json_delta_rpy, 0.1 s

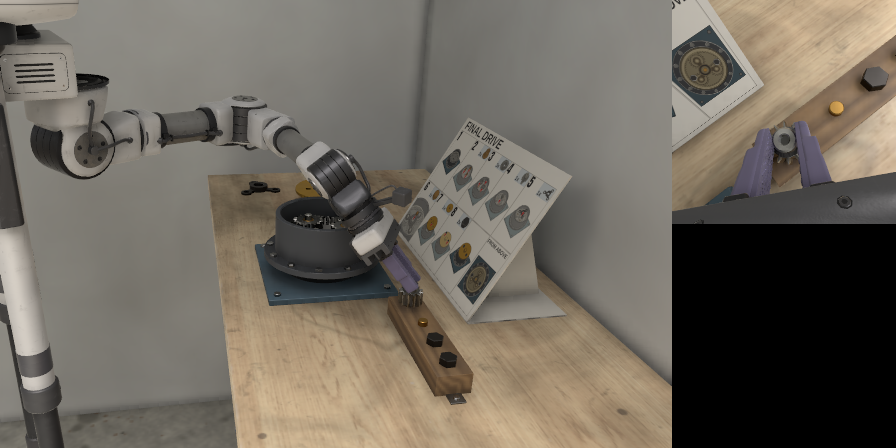R 691 -370 81, 46 -45 -76, -70 -71 0, 22. Base. Camera 67 -1140 574, 48 79 -37, 86 -51 4

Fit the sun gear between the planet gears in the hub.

{"arm": {"position": {"x": 0.1, "y": 0.3, "z": 11.1}, "grip": 0.10}}
